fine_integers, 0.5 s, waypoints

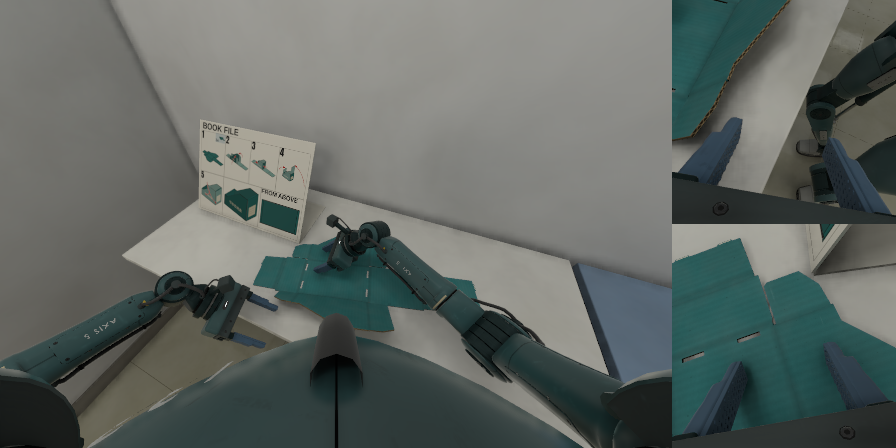R 507 41 18, 18 64 -75, 96 -27 0, 70. L 306 165 34, -11 -78 -61, -99 15 -1, 74. Base. Head 0 46. Camera 107 0 577, 70 0 -71, 0 -100 0
50726,4091,1802,-20694,-15629,-7903,7000,30629,16504,3428,15265,-17883,7603,7363,0,0,0,15,7982

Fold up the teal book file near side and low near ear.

50235,3733,-857,-21050,-15880,-7432,7000,34072,15845,3369,14998,-18463,8390,7363,-8,4,-1,17,7982
